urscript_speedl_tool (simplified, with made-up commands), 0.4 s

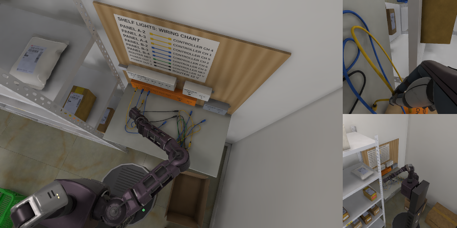R -194 1039 378, 19 70 69, -96 0 27, 0, tips 13 34 106, 15 45 106, 5 37 55, -8 35 50, -18 34 45. Base. Camera 1977, 1 94 33, 100 -1 0

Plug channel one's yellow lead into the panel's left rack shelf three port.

speedl(in_tool([-0.004, 0.001, -0.003, 0.00, 0.00, 0.00]), a=5)
rq_move(255)
set_thumb([0.000, 0.000, 0.000])
set_index([0.000, 0.000, 0.000])
set_middle([0.000, 0.000, 0.003])
set_ring([0.000, 0.000, 0.002])
set_little([0.002, -0.001, 0.003])
set_base([0.000, 0.000, 0.000])
